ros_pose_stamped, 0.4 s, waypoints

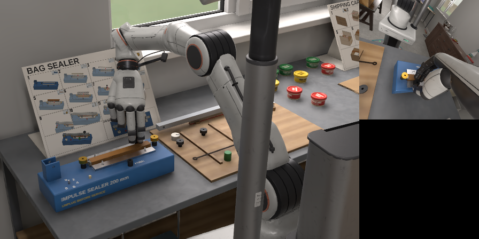R 580 143 103, 0 0 -100, -93 37 1, 19, tips 22 47 176, 34 88 178, 9 88 178, -14 61 80, -32 59 72. Base. Camera -729 631 887, 80 -39 -47, -43 -90 1
pose: {position: {x: 0.5799, y: 0.1432, z: 0.1029}, orientation: {x: 0.561, y: -0.828, z: -0.003, w: 0.001}}
gripper: {position: 0.0193}
thumb: {thumb_x: 0.0219, thumb_y: 0.0473, thumb_z: 0.1756}
index: {index_x: 0.0335, index_y: 0.0879, index_z: 0.1782}
middle: {middle_x: 0.0089, middle_y: 0.0879, middle_z: 0.1776}
ring: {ring_x: -0.0138, ring_y: 0.0610, ring_z: 0.0796}
little: {little_x: -0.0322, little_y: 0.0591, little_z: 0.0724}
base: {forward: 0.0000, left: 0.0000, turn_left: 0.000}

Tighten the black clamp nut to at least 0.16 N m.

pose: {position: {x: 0.5800, y: 0.1439, z: 0.1037}, orientation: {x: 0.741, y: -0.672, z: -0.004, w: 0.001}}
thumb: {thumb_x: 0.0220, thumb_y: 0.0467, thumb_z: 0.1756}
index: {index_x: 0.0339, index_y: 0.0875, index_z: 0.1781}
middle: {middle_x: 0.0088, middle_y: 0.0880, middle_z: 0.1776}
ring: {ring_x: -0.0146, ring_y: 0.0610, ring_z: 0.0807}
little: {little_x: -0.0313, little_y: 0.0590, little_z: 0.0734}
base: {forward: 0.0001, left: 0.0000, turn_left: 0.000}
